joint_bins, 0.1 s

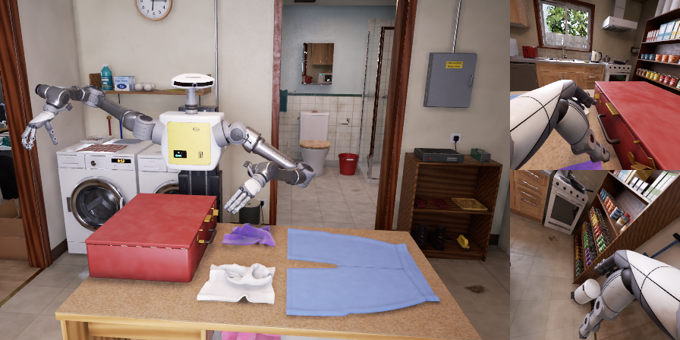R joints 80 135 -75 110 -83 63 -152, 378 -599 353, 0 0 -100, 87 -50 0, 104, tips 9 -10 133, 25 112 135, 7 113 135, -11 113 131. L joints 2 60 -9 136 49 -43 63, 544 265 164, 20 -67 -71, -97 -6 -23, 91, tips 10 3 134, 24 -103 137, 6 -105 135, -11 -106 131. Torso joints 686. Base. Camera 2043 488 729, -96 -8 -27, -9 100 1

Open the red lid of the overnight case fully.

128 128 128 128 128 128 128 255 128 128 128 128 128 128 128 128 128 128 128 128 126 128 127 125 129 140 116 210 128 127 128 128 131 128 128 130 128 128 129 128 128 128 128 128
